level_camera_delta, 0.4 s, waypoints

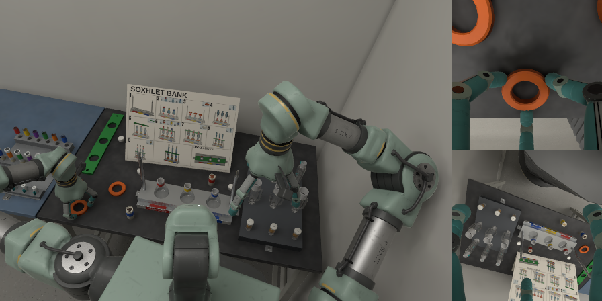R 136 577 409, 0 100 0, -95 0 31, 142, tips 0 -82 147, 71 41 147, -71 41 147. L -409 994 593, 0 100 0, 93 0 36, 55, tips 0 34 146, 32 -18 146, -31 -18 146. Base. Camera 1008, 8 74 67, 99 -10 0

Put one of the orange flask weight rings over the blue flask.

R500500500500500500500 L512464496500500500485t500491498i488507497m512506497
